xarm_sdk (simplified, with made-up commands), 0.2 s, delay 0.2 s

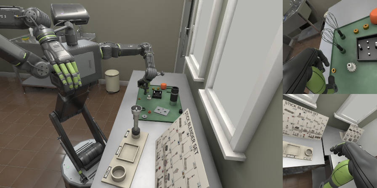R 392 -243 443, 0 0 -100, 100 0 0, 96, tips 15 -12 123, 21 106 124, 4 106 125, -13 107 122, -28 104 102. L 295 370 95, 0 0 -100, 89 -46 0, 15, tips 17 -26 106, 17 -68 107, 6 -44 74, -10 -40 66, -22 -39 60. Base. Camera 953 -516 721, -53 68 -51, 78 63 3
right.set_servo_cartesian([392.1, -243.4, 442.7, -179.9, 0.0, 90.0])
right.set_gripper_position(850)
right.move_thumb(14.9, -12.0, 123.1)
right.move_index(21.1, 105.6, 124.2)
right.move_middle(3.9, 106.3, 125.3)
right.move_ring(-12.5, 106.7, 121.6)
right.move_little(-28.2, 104.3, 102.2)
left.set_servo_cartesian([295.0, 370.3, 95.3, 179.8, -0.1, 62.9])
left.set_gripper_position(131)
left.move_thumb(16.8, -25.8, 106.0)
left.move_index(17.4, -67.7, 107.4)
left.move_middle(6.3, -43.6, 74.1)
left.move_ring(-9.8, -40.0, 65.9)
left.move_little(-21.7, -38.9, 59.6)
base.move(0.0, 0.0, 0.0)

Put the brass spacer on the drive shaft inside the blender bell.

right.set_servo_cartesian([392.0, -243.3, 442.8, -179.9, 0.0, 90.0])
left.set_servo_cartesian([253.2, 369.7, 58.4, 180.0, 0.1, 45.9])
left.set_gripper_position(127)
left.move_thumb(16.8, -25.3, 106.0)
left.move_index(17.3, -67.7, 107.3)
left.move_middle(6.3, -43.6, 74.2)
left.move_ring(-10.1, -40.1, 65.2)
left.move_little(-21.4, -39.2, 59.2)
